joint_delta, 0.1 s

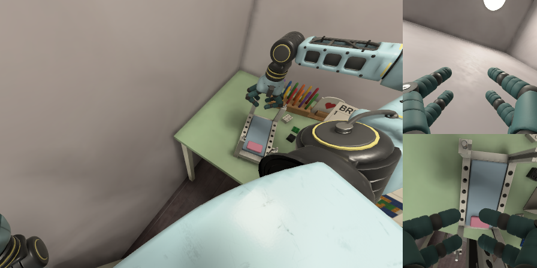R joints 60 107 -71 119 93 -77 155, 323 -468 211, 0 1 -100, -79 -61 -1, 19, tips 19 -17 109, 19 18 109, -19 17 109, -19 -17 109. L joints -28 5 7 137 -9 64 98, 293 214 490, 14 -27 95, -2 -96 -27, 46, tips 19 31 131, 19 -32 131, -19 -31 131, -19 31 131. Torso joints 731. Base. Head -34 57. Camera 108 -40 659, 44 -31 -84, -57 -82 0

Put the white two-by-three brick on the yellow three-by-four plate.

R496540457369531535479501t500500500i500500500m500500500r500500500 L500500499500500500500501t500501499i500500500m500500500r500500500 B500500500
